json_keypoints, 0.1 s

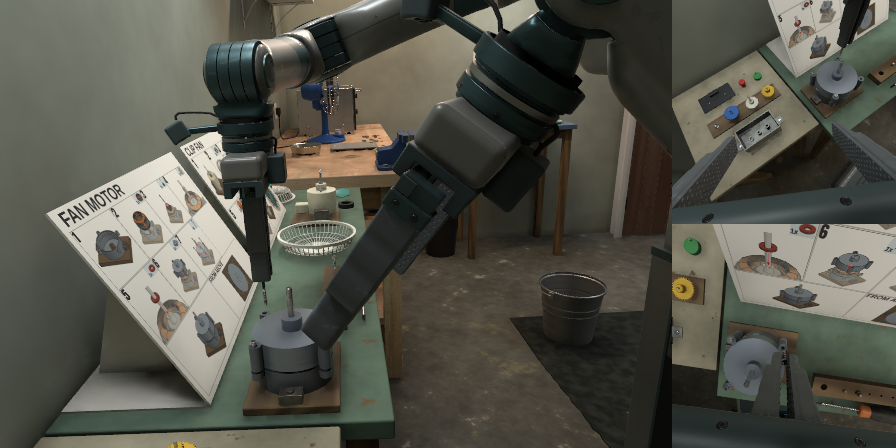R 601 -67 144, 0 0 -100, -18 -98 0, 8. L 520 217 235, 45 -36 -82, -63 -78 0, 128. Base. Camera 603 570 403, -16 -94 -30, -98 18 -5
{"right": {"points": [601.3, -67.0, 264.4, 603.2, -53.6, 144.4, 598.3, -81.2, 144.5]}, "left": {"points": [466.8, 260.6, 332.9, 473.8, 159.8, 234.6, 567.1, 274.6, 234.9]}, "base": [0.0, 0.0, 0.000]}

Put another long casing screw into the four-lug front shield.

{"right": {"points": [603.2, -64.7, 260.4, 605.1, -54.7, 140.4, 601.6, -74.4, 140.4]}, "left": {"points": [466.8, 260.2, 333.0, 473.7, 159.3, 234.8, 567.1, 274.1, 234.9]}, "base": [0.0, 0.2, 0.000]}
